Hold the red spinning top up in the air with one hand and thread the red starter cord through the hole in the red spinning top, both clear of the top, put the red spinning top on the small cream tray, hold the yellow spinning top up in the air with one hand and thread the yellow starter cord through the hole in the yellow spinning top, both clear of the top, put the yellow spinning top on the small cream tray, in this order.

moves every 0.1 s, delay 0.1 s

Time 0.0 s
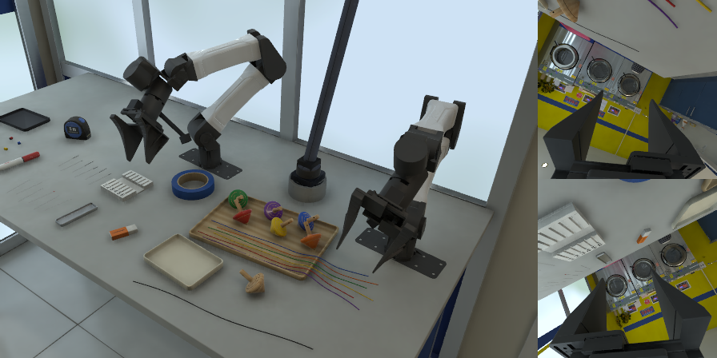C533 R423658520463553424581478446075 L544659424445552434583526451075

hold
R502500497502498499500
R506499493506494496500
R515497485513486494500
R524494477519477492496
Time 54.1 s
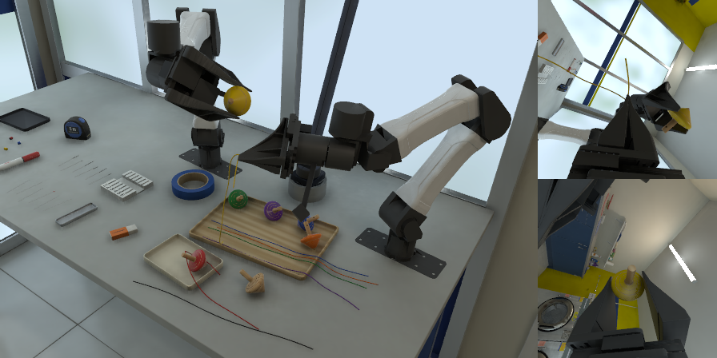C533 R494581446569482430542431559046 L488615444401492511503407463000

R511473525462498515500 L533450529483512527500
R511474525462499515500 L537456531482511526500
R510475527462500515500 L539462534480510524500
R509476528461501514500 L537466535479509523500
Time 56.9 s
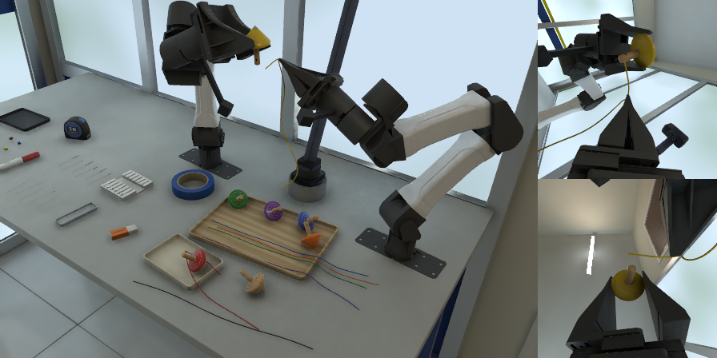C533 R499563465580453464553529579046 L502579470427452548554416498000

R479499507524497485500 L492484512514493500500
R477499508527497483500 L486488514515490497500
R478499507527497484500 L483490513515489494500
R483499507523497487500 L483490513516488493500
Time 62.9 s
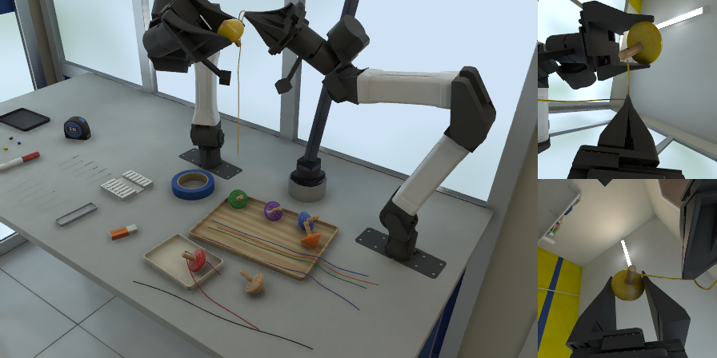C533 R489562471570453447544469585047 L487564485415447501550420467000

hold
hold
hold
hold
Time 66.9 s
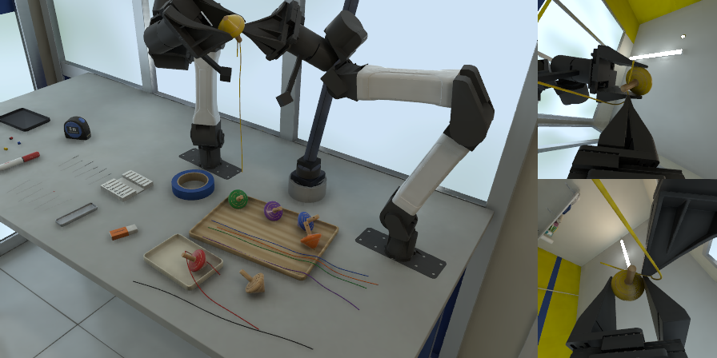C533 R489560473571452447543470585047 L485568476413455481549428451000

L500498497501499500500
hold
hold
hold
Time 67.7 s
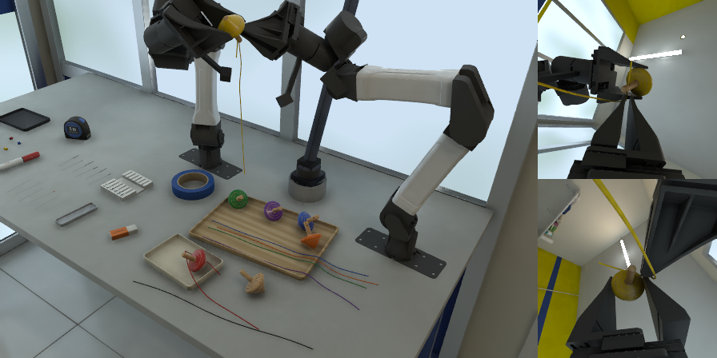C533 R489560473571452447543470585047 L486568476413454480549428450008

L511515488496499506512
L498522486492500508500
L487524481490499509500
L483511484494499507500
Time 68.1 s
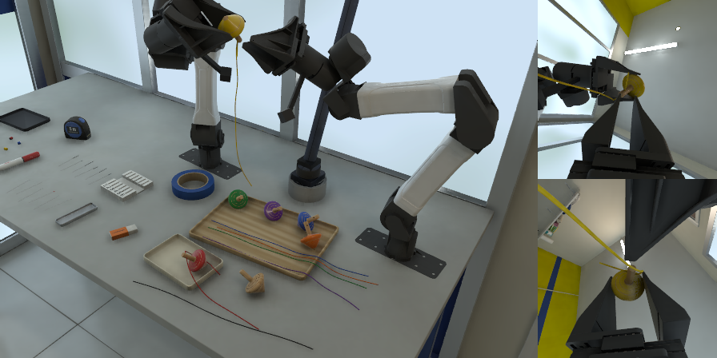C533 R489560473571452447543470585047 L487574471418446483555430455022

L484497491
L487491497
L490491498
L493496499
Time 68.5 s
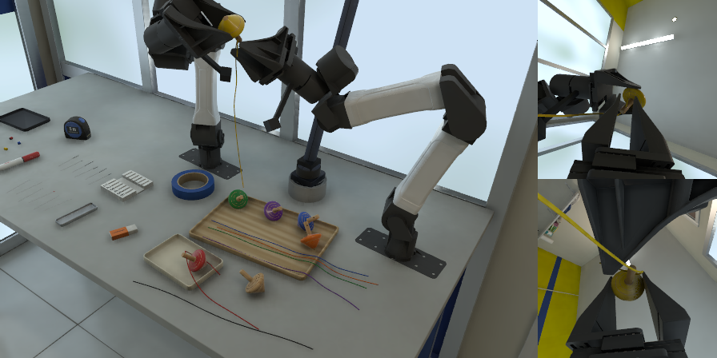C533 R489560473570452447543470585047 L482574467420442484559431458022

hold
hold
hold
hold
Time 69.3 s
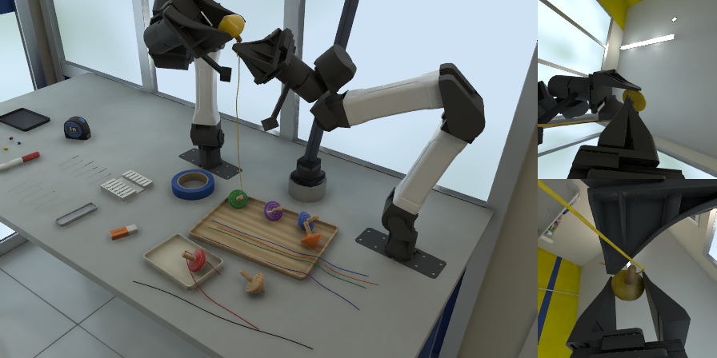C533 R489560473571452447543470585047 L482574467420442484559431458000

hold
hold
hold
L500499497500501501500
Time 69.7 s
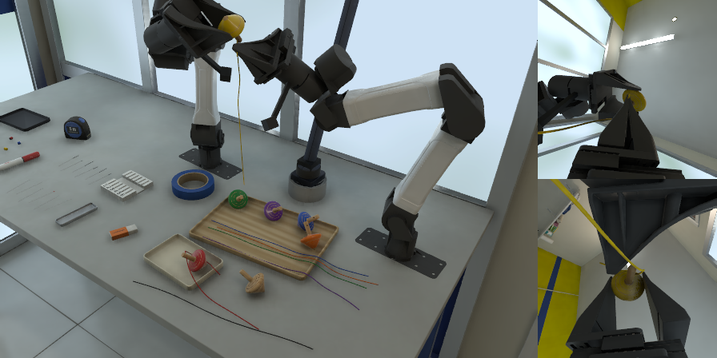C533 R489560473571452447543470585047 L482574467420442484559431458000

L504501490500501502500
L505508480501501502500
L506516470
L504522464501500500500
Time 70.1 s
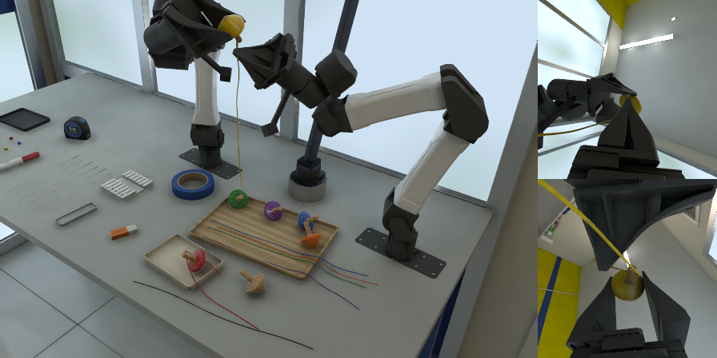C533 R489560473570452447543470585047 L482576462421441484560432457000

L502526462501500499500
L502526462502501500500
L505523463
L505518469
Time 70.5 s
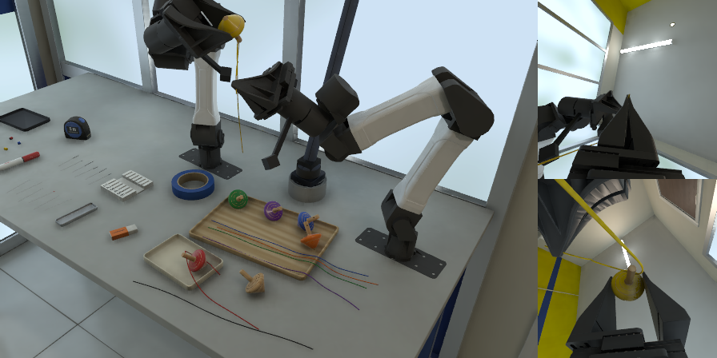C533 R489560473571452447543470585047 L483586447421442482559432457000

L502516478501501500500
L499512488
L499509494
hold
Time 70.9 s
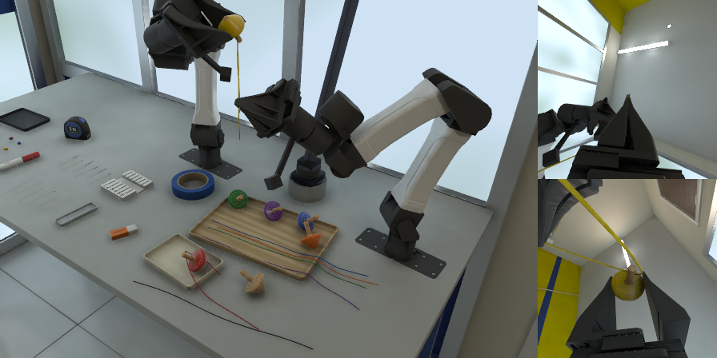C533 R489560473570452447543470585047 L484589439421441481560433456000

hold
hold
hold
hold
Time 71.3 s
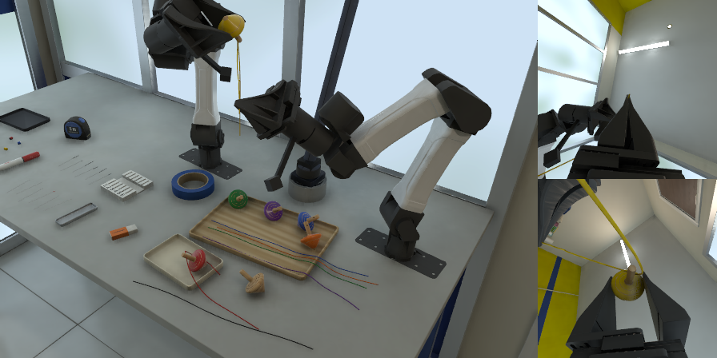C533 R489560473570452447543470585047 L484590439421441481560433456000

hold
hold
hold
hold
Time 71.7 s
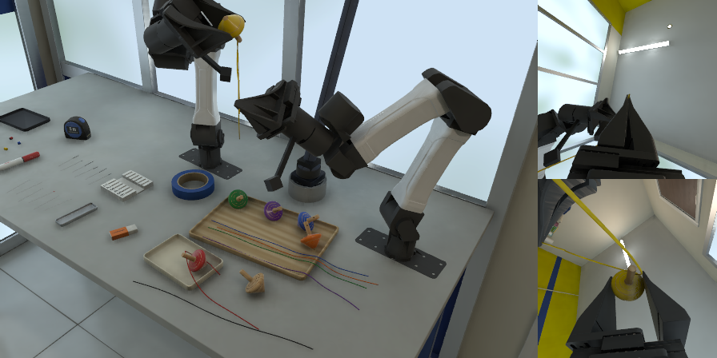C533 R489560473570452447543470585047 L484590439421441481560433456000

hold
hold
hold
hold
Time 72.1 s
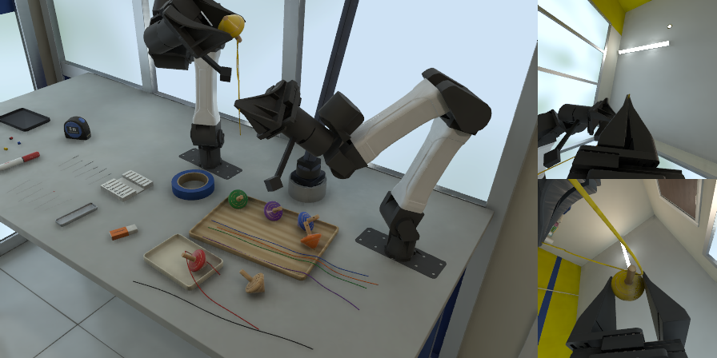C533 R489560473570452447543470585047 L484590439421441481560433456000

hold
hold
hold
hold
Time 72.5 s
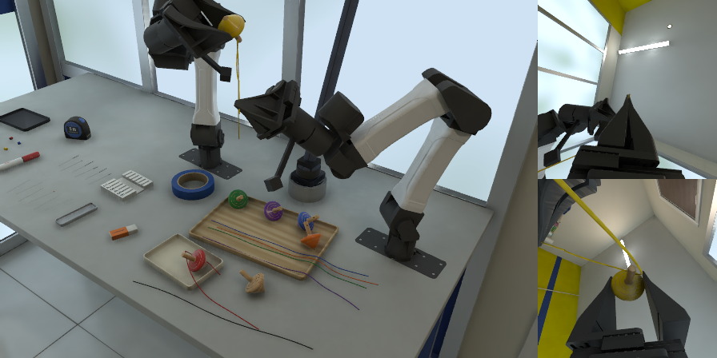C533 R489560473570452447543470585047 L484590439421441481560433456000

hold
hold
hold
hold
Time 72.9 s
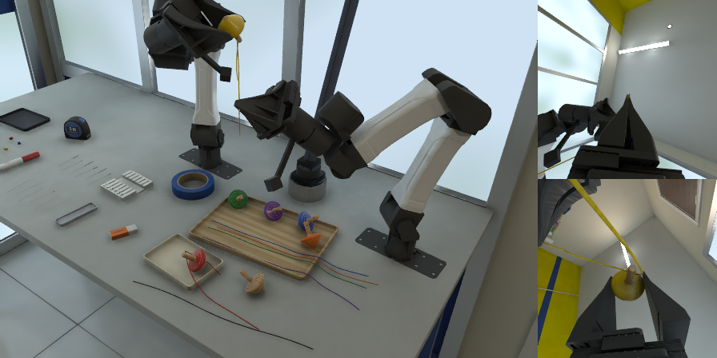C533 R489560473570452447543470585047 L484590439421441481560433456000

hold
hold
hold
hold
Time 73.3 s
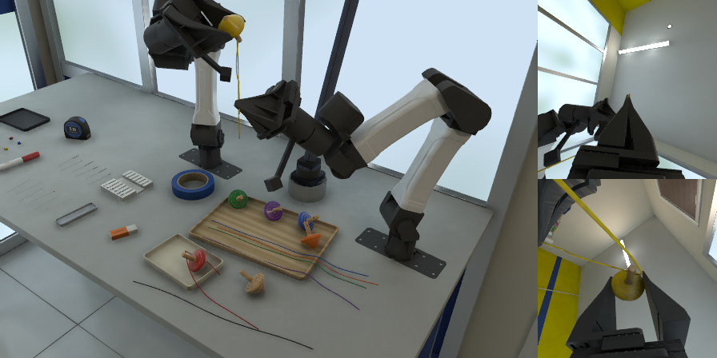C533 R489560473570452447543470585047 L484590439421441481560433456000

hold
hold
hold
hold
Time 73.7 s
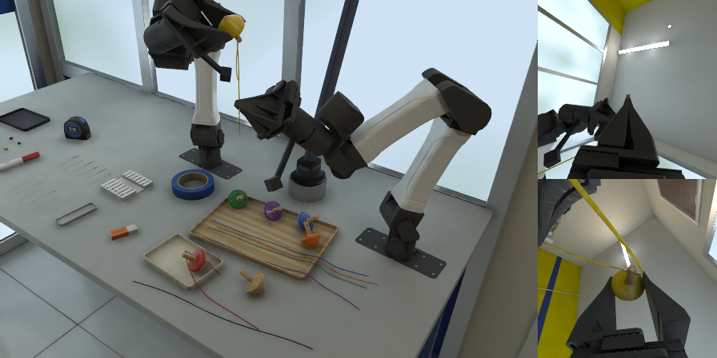C533 R489560473570452447543470585047 L484590439421441481560433456000

hold
hold
hold
hold
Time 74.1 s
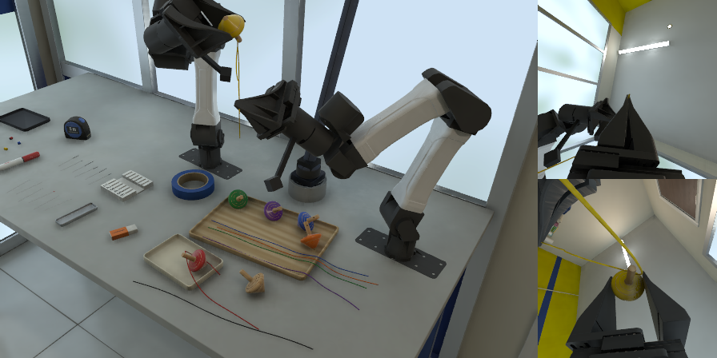C533 R489560473570452447543470585047 L484590439421441481560433456000

hold
hold
hold
hold
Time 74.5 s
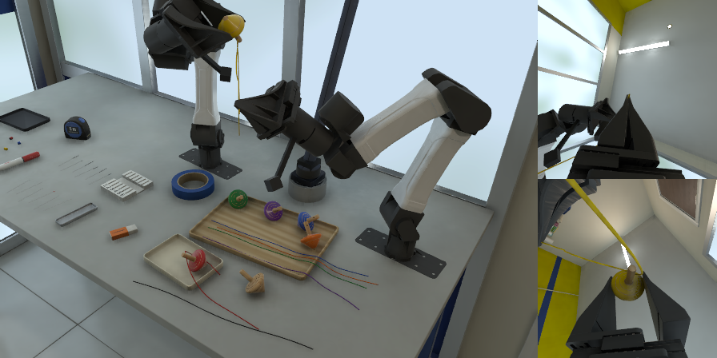C533 R489560473570452447544470585047 L484590439421441481560433456000

hold
hold
hold
L499504501500501499514
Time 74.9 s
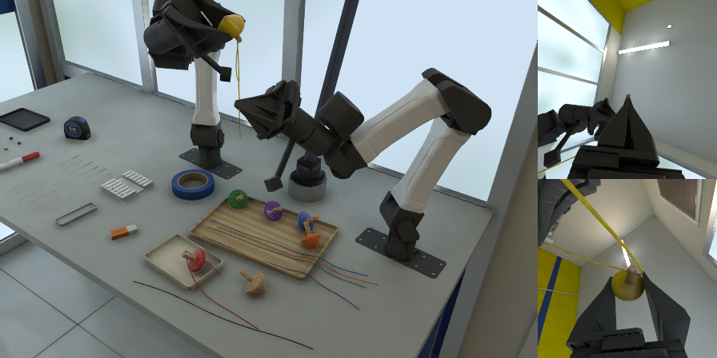C533 R489560473570452447544470585047 L484590439421441481560433456000

hold
hold
hold
hold
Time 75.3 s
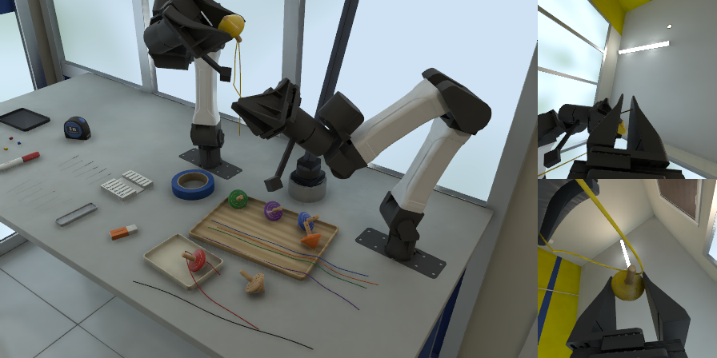C533 R489560473570452447544470585047 L484590439421441481560433456014

hold
R497498504500501499500 L502503500500501500500
R489502503503504497500 L510501497500501501500
R478508502507507494500 L522501493500501502500
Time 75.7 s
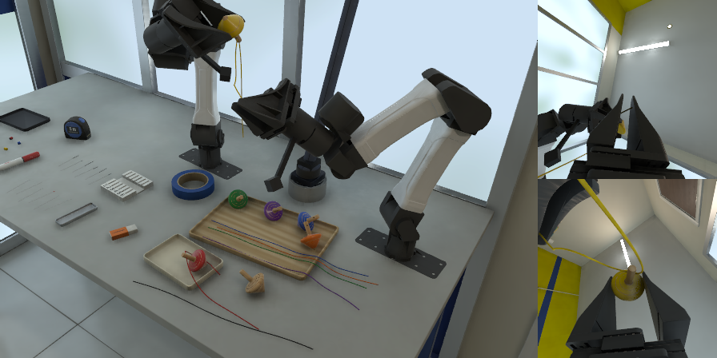C533 R489560473570453447544470585047 L484590439421441481560433456014

R462516502513511490500 L536507487501501502500
R451523504516515488500 L539519481504500498504
R444529508518518485500 L526537472511499489500
R444531513518518483500 L507550464520498481506
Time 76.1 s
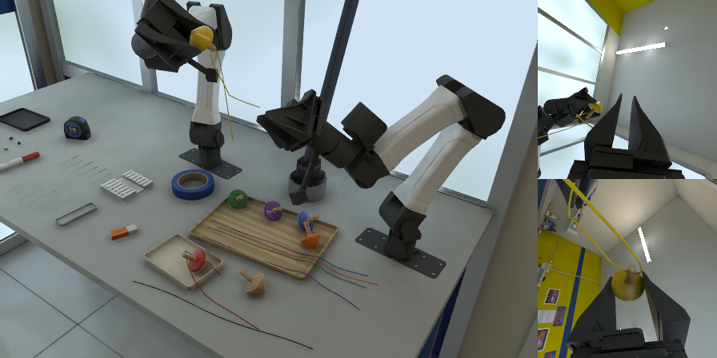C533 R473568473555456429552451570047 L497594433421442479560435454018

R445533516517518481500 L493559457527496476500
R446535519516519480500 L489562454532493475506
R448538521515520479500 L495557457533491476500
R451540524513520478500 L506555461534489477506
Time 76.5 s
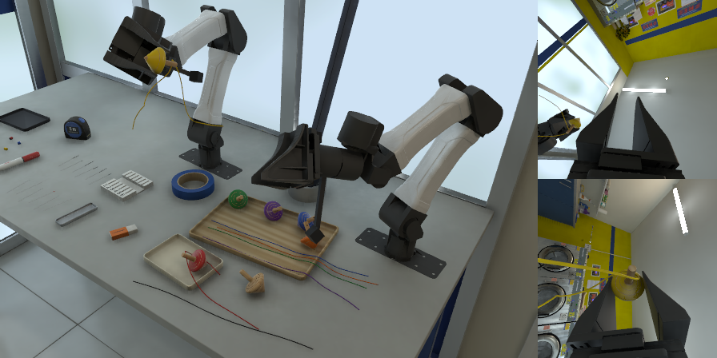C533 R452581479525466409551425542047 L495617417411480458544439434030

R454543524512519477500 L517555468535486478500
R456547524512519475500 L526554476535484479506
R459551522512519472500 L535550485535482480500
R463554520512518470500 L543544492534481480505
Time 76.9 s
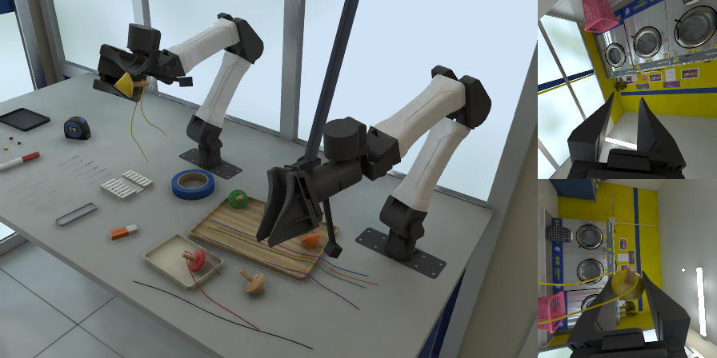C533 R435598488493480402533407517047 L502639406421529445542461418042

R468559516513517467500 L549536500534479480500
R474561509515514465500 L554529508532478480506
R484558498517508465500 L557521517531476480500
R495553487519503466500 L560513524531475480505
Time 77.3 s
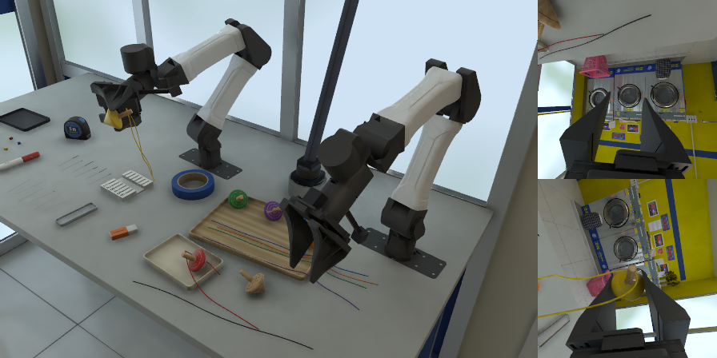C533 R424619492471507405492400495047 L522653408450571451558485420053

R508548476522497468500 L559503529529476481500
R521540468524492472500 L554496529525478482500
R531537466527489475500 L541493524518483486500
R536539469529489478500 L526492516511489491500
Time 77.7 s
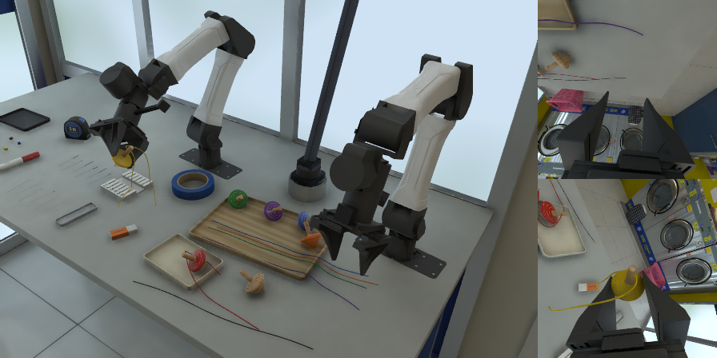C533 R428639483487546412455418464047 L543655420483595473577496437058

R538542472532490481500 L513494507505494495500
R537544475535491484500 L505496501502497498503
R533542477536492489500 L502498498
R528539480534493494500
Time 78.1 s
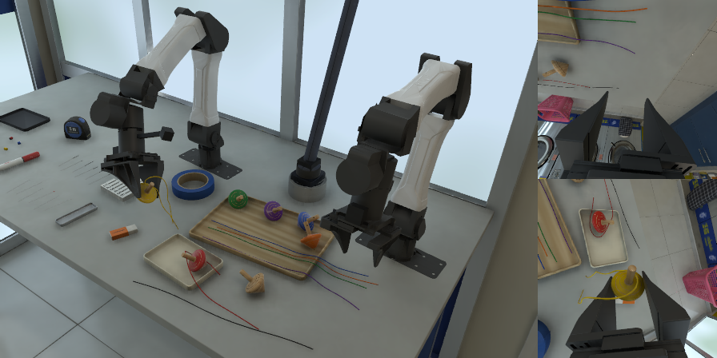C533 R443655472512579440447454429047 L548654424489597479581497441061

R521530486526495498500
R514520492517497500500
R507511496509498500500
hold
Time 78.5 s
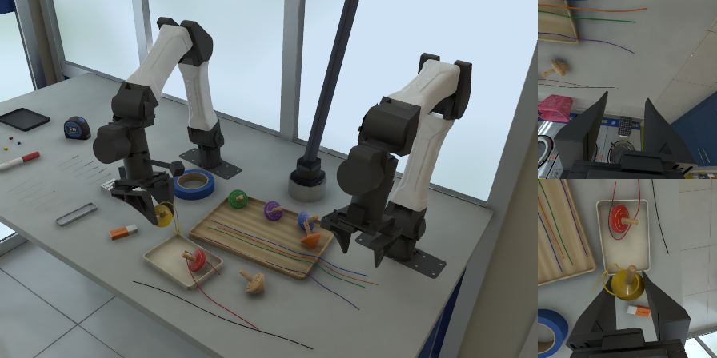C533 R450666467517593467451479415047 L548654424489597479581497442061

R500502499502500500500
hold
hold
hold
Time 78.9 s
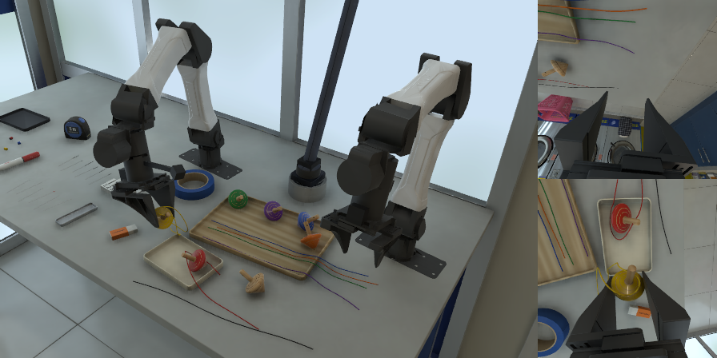C533 R450666467518593469451480415047 L548654424489597479581497442061

R502507498
R505514496502500500500
R510522492
R514527490502500499500
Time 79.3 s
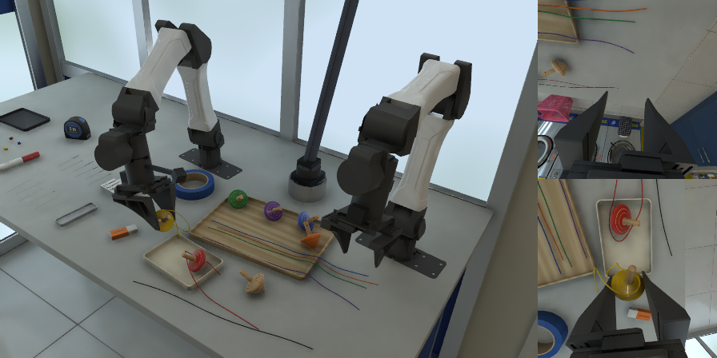C533 R451668466518593469451481415047 L548654424489597479581497442061

R515530491
R511530493
R507528495502500500500
R505525496
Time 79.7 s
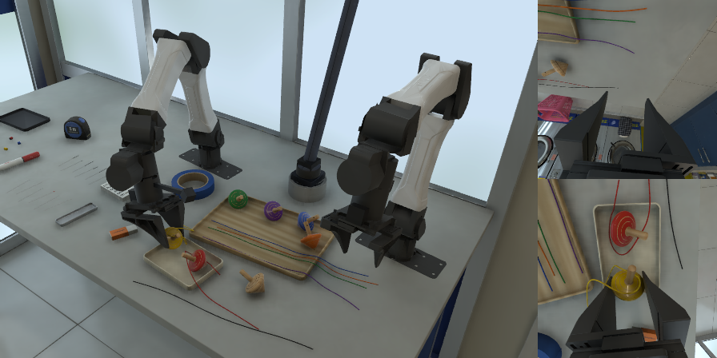C533 R456678462519593470451482414047 L548654424489597479581497442061

R503519498501500500500
R503515500
hold
hold
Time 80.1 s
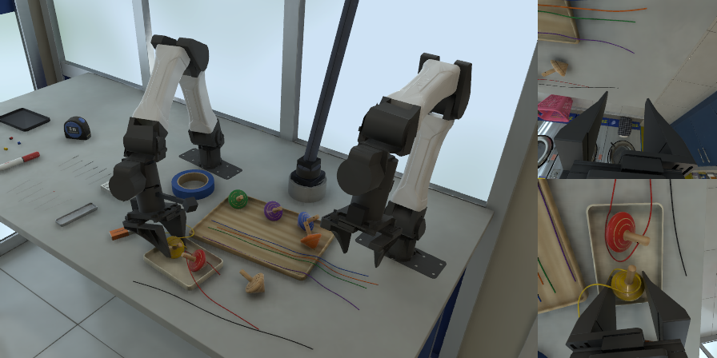C533 R457681460519593468452480415047 L548654424489597479581497442061

hold
R502512506504500500513
hold
hold
R502512505
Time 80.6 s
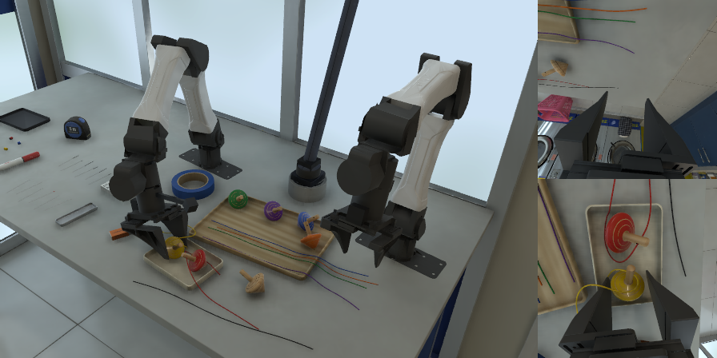C533 R457682460518593468452480415060 L548654424489597479581497442061

hold
hold
R501507504502500500500
R500497502501500500500
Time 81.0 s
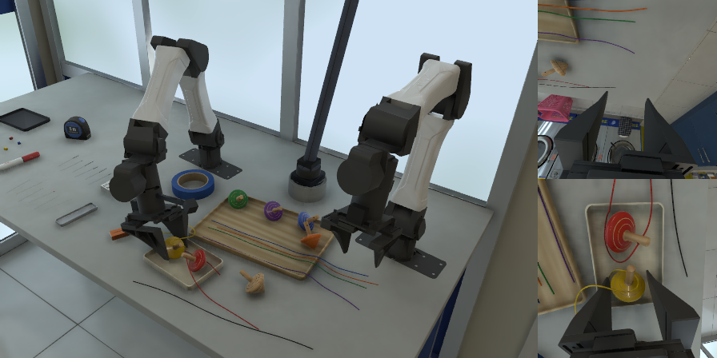C533 R457682460519593469452481414059 L548654424489597479581497442061

R498484500499500501500
R498472501
R497461500497500500500
R496454501
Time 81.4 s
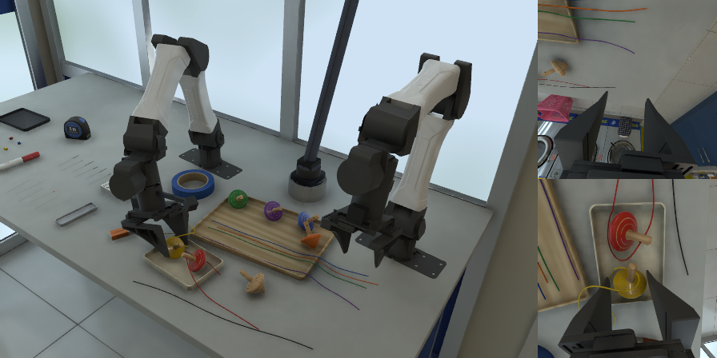C533 R457679462519594470452482414060 L548654424489597479581497442061

R497452504496499500506
R499452512
R501453520498500500507
R503453528
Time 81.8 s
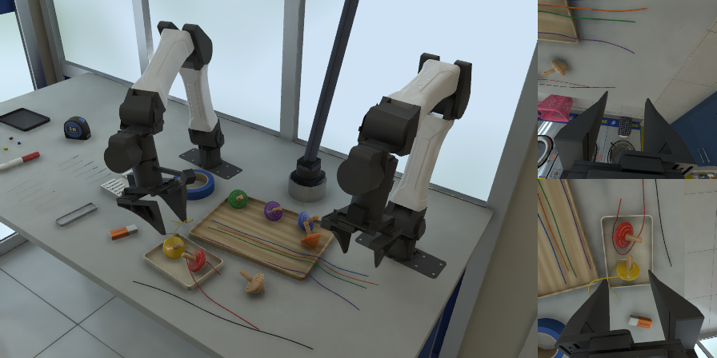C533 R456664464519593468452480414066 L548654424489597479581497442061

R504455531498500501503
R503464526
R502475518
R501485510
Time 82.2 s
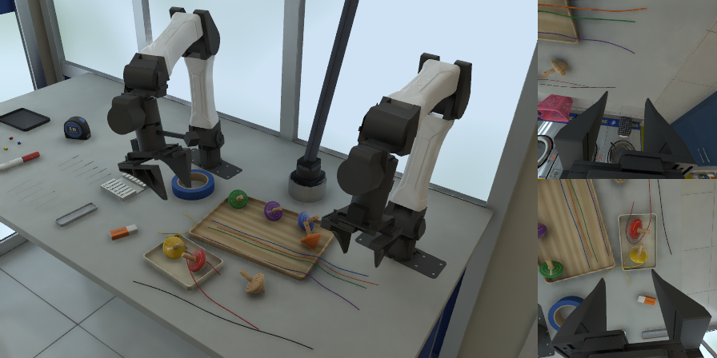C533 R457650475518593468452480415075 L548654424489597479581497442061

hold
hold
hold
hold
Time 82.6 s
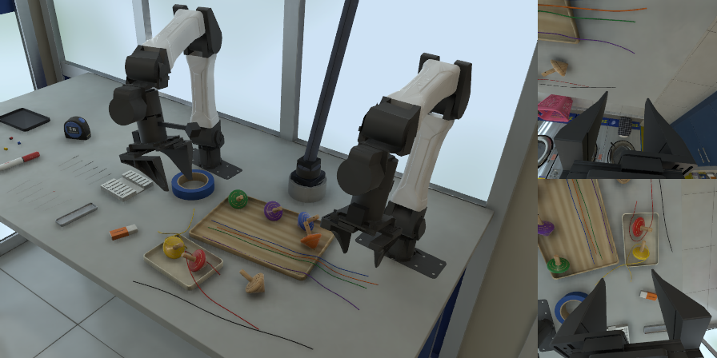C533 R457648477518593468451480415075 L548654424489597479581497442061

hold
hold
hold
hold
